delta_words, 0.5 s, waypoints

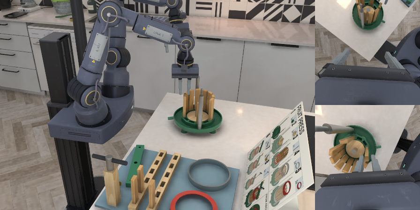R 109 616 1217, 0 100 0, -100 0 4, 22. L 99 514 1475, 10 91 -39, -97 -1 -26, 110. Base. Camera 789, -1 49 87, 100 1 0

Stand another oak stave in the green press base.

R left 73 up 9 near 189 tipnear 3 cw 8 tipleft 1 L near 1 tipaway 0 B500500500
